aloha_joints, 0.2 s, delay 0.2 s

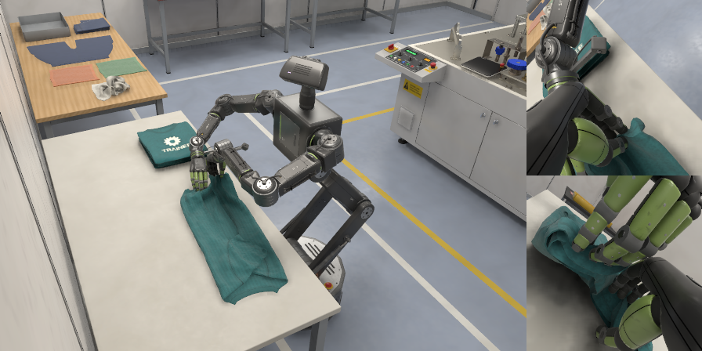R joints 50 62 -72 102 -40 32 97, 444 -136 32, 16 50 -85, 25 81 53, 47, tips 15 16 125, 21 77 126, 4 77 125, -13 77 122, -27 80 110. L joints 76 11 -82 99 83 -61 -8, 365 -132 91, 0 0 -100, 7 100 0, 1, tips 15 -33 125, 22 -48 125, 3 -49 125, -13 -47 121, -28 -49 110. Torso joints 369. Base. Camera 988 1420 1274, -39 -72 -58, -89 46 2
[1.333, 0.196, -1.434, 1.734, 1.441, -1.056, -0.148, 0.01, 0.015, -0.033, 0.125, 0.022, -0.048, 0.125, 0.003, -0.049, 0.125, -0.013, -0.047, 0.121, -0.028, -0.049, 0.110, 0.865, 1.076, -1.265, 1.780, -0.695, 0.551, 1.690, 0.49, 0.015, 0.016, 0.125, 0.021, 0.077, 0.126, 0.004, 0.077, 0.125, -0.013, 0.077, 0.122, -0.027, 0.080, 0.110, 0.369, 0.000, 0.000, 0.000]

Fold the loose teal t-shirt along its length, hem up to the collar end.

[1.334, 0.195, -1.434, 1.734, 1.441, -1.056, -0.148, 0.00, 0.017, -0.053, 0.118, 0.020, -0.038, 0.121, 0.004, -0.044, 0.123, -0.013, -0.047, 0.121, -0.028, -0.049, 0.110, 0.905, 1.020, -1.287, 1.736, -0.723, 0.547, 1.728, 0.48, 0.015, 0.016, 0.125, 0.021, 0.077, 0.125, 0.004, 0.078, 0.125, -0.013, 0.078, 0.122, -0.027, 0.080, 0.110, 0.369, 0.000, 0.000, 0.000]
